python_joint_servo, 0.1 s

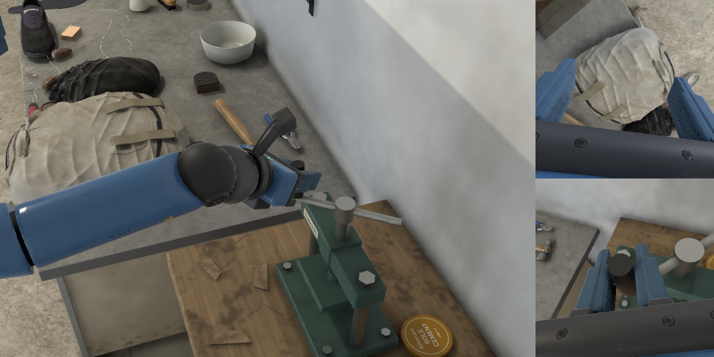R joints 38 30 64 27 -42 147, 675 -602 1077, 80 -25 -54, -30 -95 0, 24. L joints -23 50 64 0 -114 23, 636 -22 1178, 0 0 -100, 0 100 0, 94. Torso joints 845. Camera 24 -858 1689, 67 33 -66, 44 -90 0
right.servo_j([0.671, 0.522, 1.115, 0.470, -0.729, 2.573])
right.gripper.move(0.024)
left.servo_j([-0.404, 0.872, 1.122, 0.000, -1.993, 0.404])
left.gripper.move(0.094)
torso.move(0.845)

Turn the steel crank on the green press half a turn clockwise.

right.servo_j([0.656, 0.577, 1.011, 0.496, -0.673, 2.540])
right.gripper.move(0.019)
left.servo_j([-0.406, 0.877, 1.109, -0.001, -1.988, 0.405])
